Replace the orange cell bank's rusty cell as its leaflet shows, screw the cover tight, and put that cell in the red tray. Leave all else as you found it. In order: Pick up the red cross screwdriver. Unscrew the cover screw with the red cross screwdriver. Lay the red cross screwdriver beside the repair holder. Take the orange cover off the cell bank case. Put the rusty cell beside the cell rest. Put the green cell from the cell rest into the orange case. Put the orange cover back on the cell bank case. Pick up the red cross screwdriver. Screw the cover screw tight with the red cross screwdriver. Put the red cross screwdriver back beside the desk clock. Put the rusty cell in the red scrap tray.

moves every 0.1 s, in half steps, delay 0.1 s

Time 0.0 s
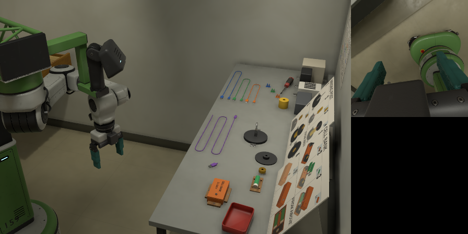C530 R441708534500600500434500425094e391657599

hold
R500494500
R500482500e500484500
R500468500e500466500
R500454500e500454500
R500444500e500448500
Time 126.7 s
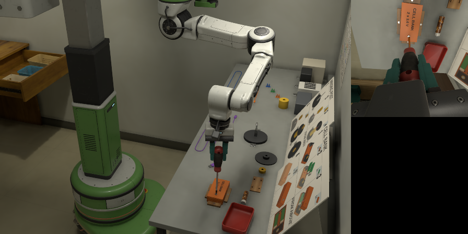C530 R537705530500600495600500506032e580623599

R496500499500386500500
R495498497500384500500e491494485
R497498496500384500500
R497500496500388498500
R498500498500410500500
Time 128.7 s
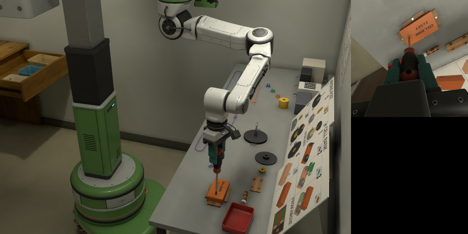C530 R537706530503600497569500572032e579623597

hold
R500506500498492500500
R498504500498480500500
R498502500498482500500
R498498500
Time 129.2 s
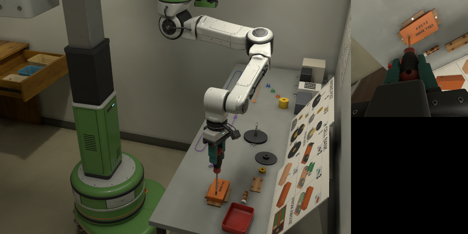C530 R536706530504600497563500577032e579623597

R500492500
R500486500500500500500
R500482500
R500482500
R500476500
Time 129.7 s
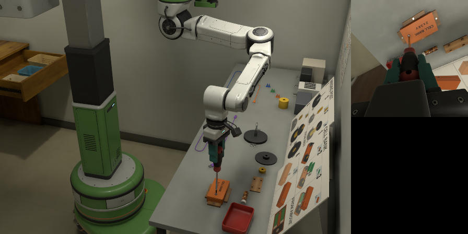C530 R537704530504600497562500578032e579622597

R498466500e502476500
R498448500
R500430500
R502422502e504454509
R500424502e502452508
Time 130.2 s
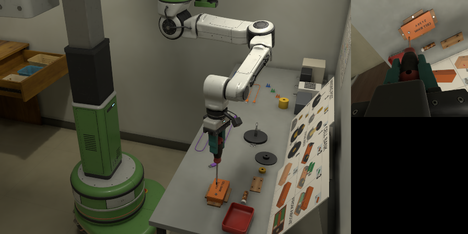C530 R536691530504600496562500578032e580613599

R500440500
R500462500
R500482500
hold
hold
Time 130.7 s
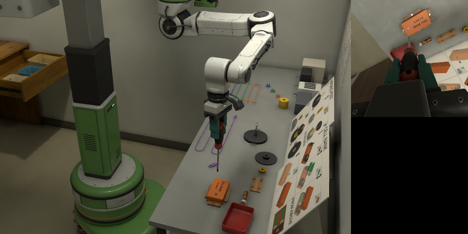C530 R537680530504600497562500578032e580608600

hold
B501502502
B502509506
R500498502 B505519513
B508528520
B510537525
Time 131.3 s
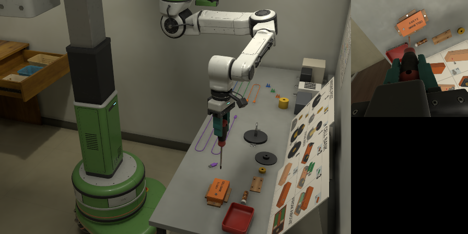C530 R544680539504600497560500580032e587608613

B511545531
B512552536
B514558540
B515562543
B516565545
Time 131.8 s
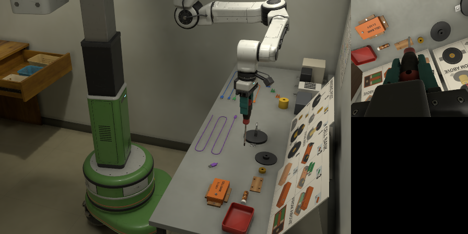C530 R574680581505600497549500587032e607608663

B516565545
B515564544
B515562543
B514558540
B513552536
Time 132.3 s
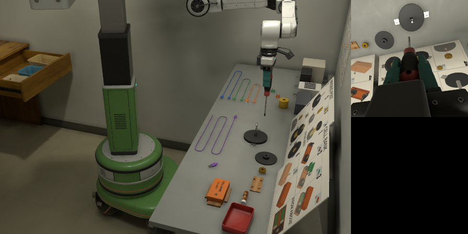C530 R603680640505600498534500594032e622608725

B512545531
B510537526
B507528519
B504518512
B502508506
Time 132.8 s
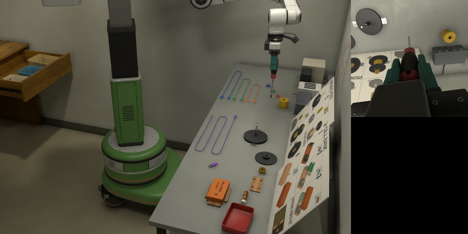C530 R615680676505600498524500597032e626608758

hold
hold
hold
hold
hold
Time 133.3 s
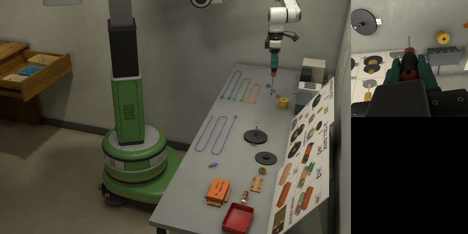C530 R616680678505600499524500597032e626608759

R507502515500498500506 B500500500
R517506533498494500500
R528514562494482503500
R538518578491468508500e504516595
R542520592490456510500e498518615
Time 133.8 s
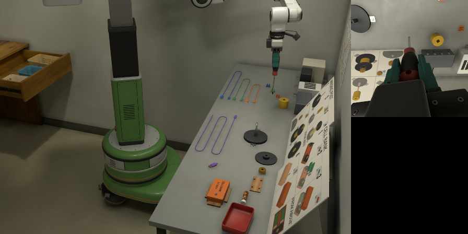C530 R621683689503600496511504599032e627610773

R545522595490450512500e490518616
R546526597490448512500
R548524597491448514500
R546524597491448514500
R546524597493448516500e464530599
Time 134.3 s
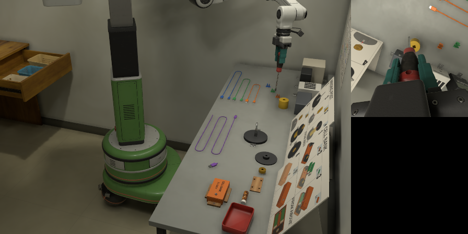C530 R633689714496599486465512593032e622618803

R545524595493448516500e461528589
R545526595493448518500e457526584
R546528597494448520500e456532576
R545528595494450520500e458532565
R545528593496452519500
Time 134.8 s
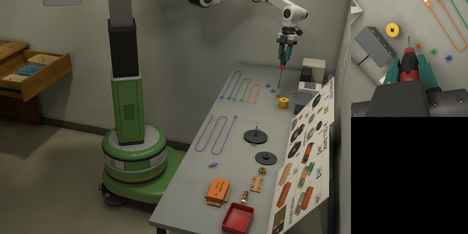C530 R645696739488596476425507566032e611625824

R544534589497458517500
R537546574498470513500
R527556556499484506500e484534511
R514560532500494502500e492528502
R507556515
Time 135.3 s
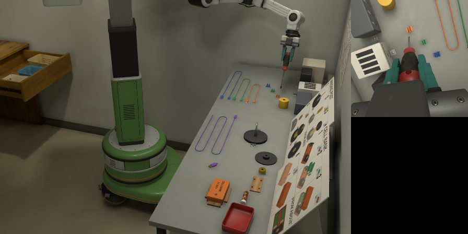C530 R653709756485594471411500546032e605634830

R503548506
R503534506
R511530522504500499500
R523532542507500496500
R530548559515500493500
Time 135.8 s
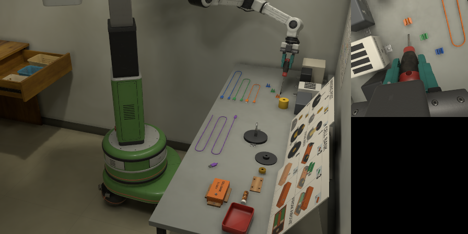C530 R656718762486595473411500546032e604640829

R533560565524500487500e507498493
R530568561529500484500e513496485
R529572555529500484500e516502478
R525576546526500487500e513514475
R522574539520500488500e511522475
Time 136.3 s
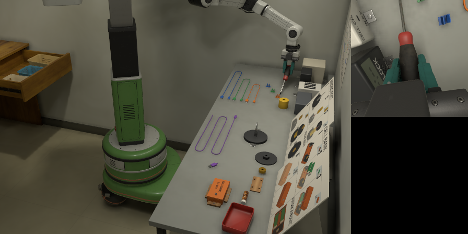C530 R664736776496600493411500546032e607642825

R514568528515500491500
R507556517
R506542509
R503530506
R503522504
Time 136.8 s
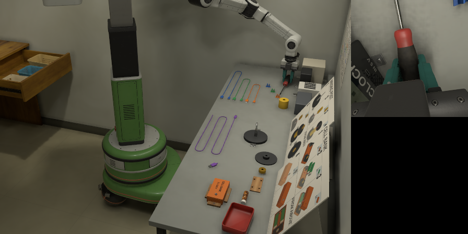C530 R666750781500600499411500546032e607649821

R500516502
hold
R500502500
hold
R500502500502500500500
hold
R500502500502500500514
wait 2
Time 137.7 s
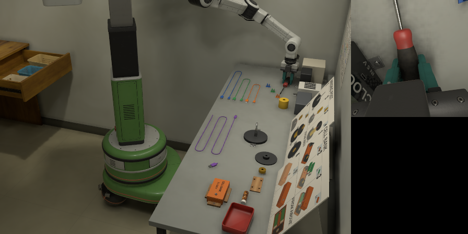C530 R666751781500600500412500547032e607650820

hold
hold
hold
R500492500
R500478500
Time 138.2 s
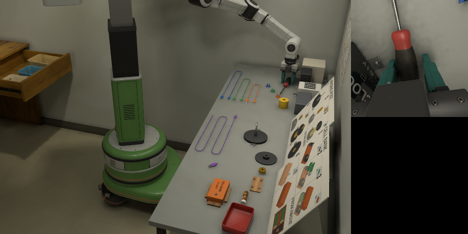C530 R666752781500600500412500547046e607650820

R500456500e501468516
R500432500e501450524
R498414500e500440529
R498406500e499440527
R500406500e495442525
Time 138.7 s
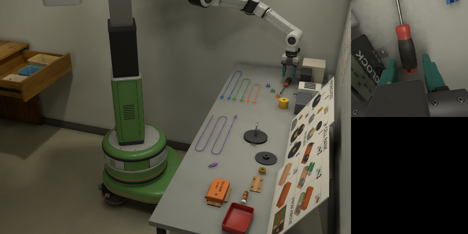C530 R666736781500600500411500547046e607638826

R500410498e498446519
R500426500e497454515
R500448500e496468511
R500472500e499484504
R500488500
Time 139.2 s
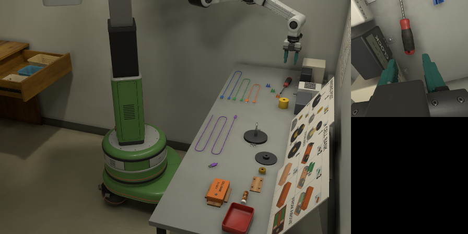C530 R666718781500600500411500547046e607628829

hold
hold
hold
B499497499
B497492497
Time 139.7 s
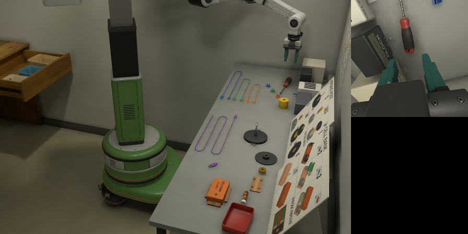C530 R666717780500600500412500547046e607628828

B495487495
B493481493
B490476492
B488471490
B486466487
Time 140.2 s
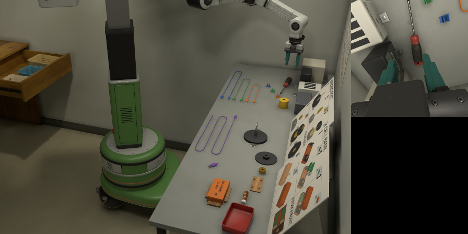C530 R664717762500600500413500549046e606628812

B485462486
B483458485
B482454483
B481451482
B479449481
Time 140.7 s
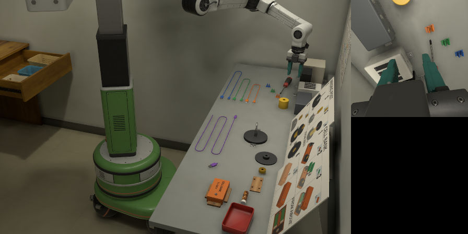C530 R658717724500600500416500554046e603628778

B478447480
B478445480
B478445480
B478445480
B478445480
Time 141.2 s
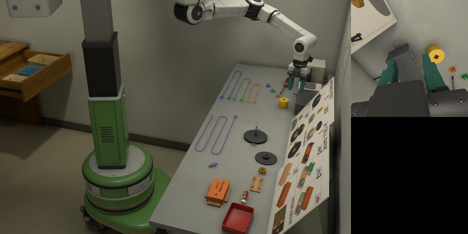C530 R646717678500600500420500561046e596628735

B478447480
B479449481
B480450482
B481453483
B482457484
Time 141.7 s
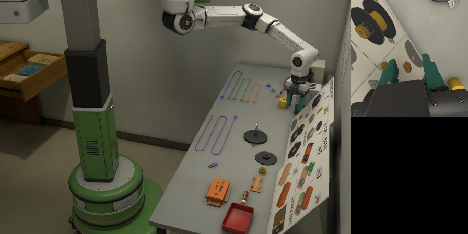C530 R633717635500600500425500566046e586628696

B484461486
B486465487
B488469489
B490474491
B492479492
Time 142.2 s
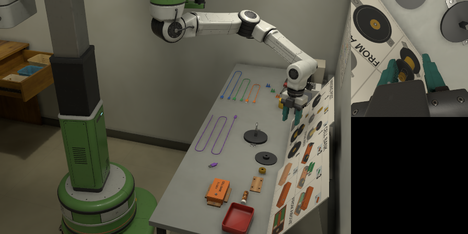C530 R622717608500600500428500569046e578628671

B494485494
B496491497
hold
hold
hold
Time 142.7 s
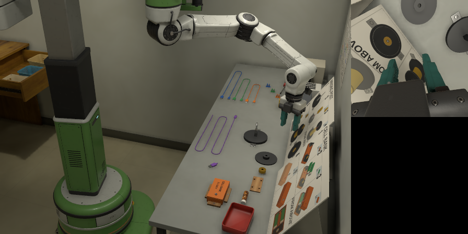C530 R619717601500600500429500570046e576628664

R487502484
R473508467500498500490
R454514442500494500500
R440518424500488500500e514508457
R430520412500484500500e516508446
